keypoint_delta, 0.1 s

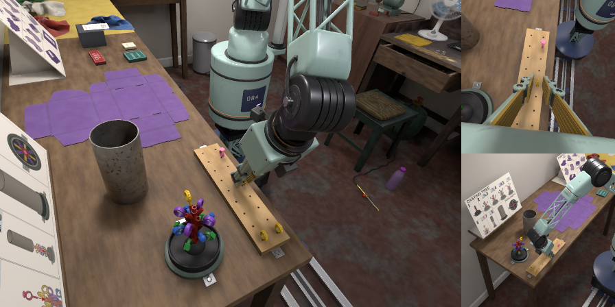R 81 524 490, -21 91 37, 87 0 49, 26. Base. Camera 579, 6 67 74, 100 -8 0

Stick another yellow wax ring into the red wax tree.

R500500500522500512477500487 B500500500
